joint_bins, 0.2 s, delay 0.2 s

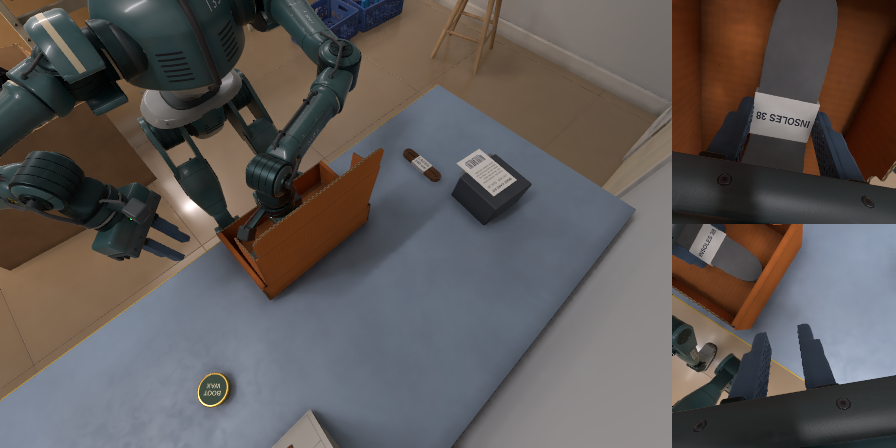R joints 75 73 -60 118 94 -80 -1, 439 -269 939, 31 30 -90, 71 -70 1, 26. L joints 84 -4 -86 64 82 -91 -22, 487 -83 822, 0 1 -100, -100 0 0, 52. Torso joints 285. Base. Camera 815 -220 1476, -37 31 -88, 66 75 -1

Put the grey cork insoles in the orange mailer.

128 128 128 128 128 128 128 60 127 128 128 127 128 128 128 150 128 128 128 128
